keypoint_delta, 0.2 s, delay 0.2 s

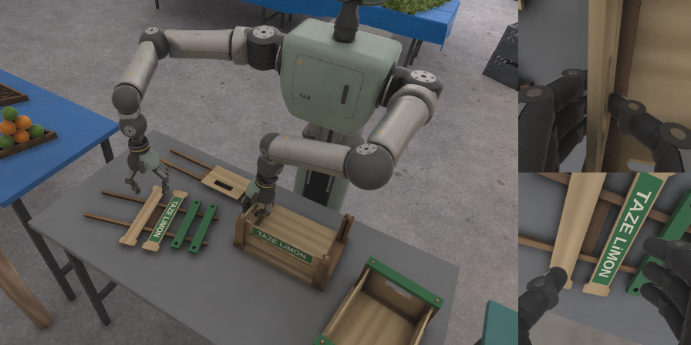R -296 885 833, 9 99 -10, 98 -7 21, 65, tips 0 -43 145, 23 40 147, 0 40 147, -23 40 147. L 42 941 797, -14 99 7, 85 16 -51, 0, tips 0 10 144, 23 -8 147, 0 -7 147, -23 -7 146. Base. Camera 1827, 4 69 72, 100 -6 0

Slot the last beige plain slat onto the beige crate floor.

R481532496480497557481506488t500500500i500500500m500500500r500500500 L500505499501500499501500499t500475485i500516492m500516493r500514494 B500500500
